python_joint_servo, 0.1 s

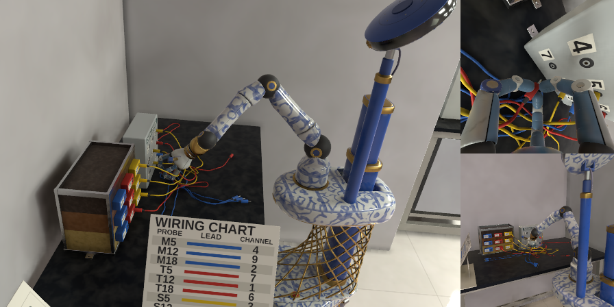R joints 25 40 38 101 82 -32 -23, 705 -22 53, 68 -19 -71, 11 -93 35, 12, tips 0 -14 133, 11 6 133, -13 8 133. Torso joints 468. Base. Camera 710 1411 990, -17 -85 -50, -99 15 7
arm.servo_j([0.433, 0.705, 0.660, 1.759, 1.428, -0.550, -0.410])
arm.gripper.move(0.012)
arm.move_thumb(0.000, -0.014, 0.133)
arm.move_index(0.011, 0.006, 0.133)
arm.move_middle(-0.013, 0.008, 0.133)
torso.move(0.468)
base.move(0.000, 0.000, 0.000)

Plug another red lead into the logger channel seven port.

arm.servo_j([0.448, 0.643, 0.675, 1.875, 1.358, -0.514, -0.336])
arm.gripper.move(0.000)
arm.move_thumb(0.000, -0.008, 0.129)
arm.move_middle(-0.008, 0.001, 0.128)
